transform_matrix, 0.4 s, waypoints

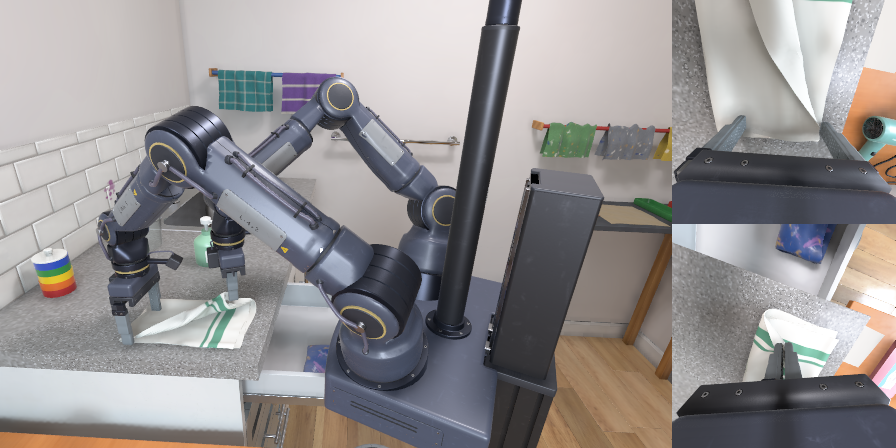R 419 118 978, 0 0 -100, -73 68 0, 3. L 572 234 927, -2 2 -100, -40 92 3, 108. Base. Camera -81 663 1451, 39 -83 -39, -90 -43 3
right matrix: -0.679 -0.734 0.003 0.419 -0.734 0.679 0.004 0.118 -0.005 0.001 -1.000 0.978; gripper: 0.003
left matrix: -0.916 -0.402 -0.017 0.572 -0.402 0.915 0.020 0.234 0.007 0.025 -1.000 0.927; gripper: 0.108
base: 0.000 0.000 0.000

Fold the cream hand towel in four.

right matrix: -0.808 -0.589 0.002 0.399 -0.589 0.808 0.002 0.129 -0.002 0.001 -1.000 0.973; gripper: 0.004
left matrix: -0.916 -0.401 -0.020 0.572 -0.402 0.915 0.026 0.234 0.008 0.032 -0.999 0.926
